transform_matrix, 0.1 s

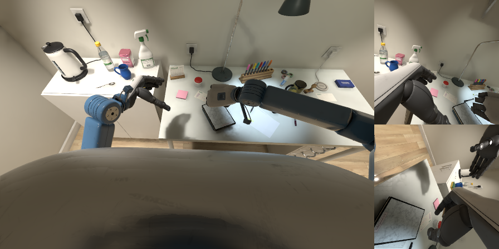R 631 -150 192, 60 -18 -78, 7 98 -17, 27, tips 22 32 177, 22 99 178, 9 62 105, -14 57 93, -30 56 84. L 569 133 313, 27 -74 -62, -95 -31 -6, 136, tips 21 15 175, 30 -148 177, 6 -149 178, -18 -150 173, -40 -147 146. Camera 122 2 818, 49 2 -87, 4 -100 0
right matrix: -0.799 0.071 0.597 0.631 -0.044 0.983 -0.176 -0.150 -0.599 -0.166 -0.783 0.192; gripper: 0.027; thumb: 0.022 0.032 0.177; index: 0.022 0.099 0.178; middle: 0.009 0.062 0.105; ring: -0.014 0.057 0.093; little: -0.030 0.056 0.084
left matrix: 0.147 -0.951 0.273 0.569 -0.601 -0.305 -0.739 0.133 0.786 -0.055 -0.616 0.313; gripper: 0.136; thumb: 0.021 0.015 0.175; index: 0.030 -0.148 0.177; middle: 0.006 -0.149 0.178; ring: -0.018 -0.150 0.173; little: -0.040 -0.147 0.146

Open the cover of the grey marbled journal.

right matrix: -0.841 0.058 0.538 0.630 -0.060 0.978 -0.198 -0.140 -0.538 -0.198 -0.820 0.176; gripper: 0.026; thumb: 0.021 0.034 0.176; index: 0.022 0.097 0.178; middle: 0.009 0.063 0.105; ring: -0.014 0.057 0.094
left matrix: 0.146 -0.951 0.273 0.569 -0.600 -0.305 -0.740 0.133 0.787 -0.055 -0.615 0.313
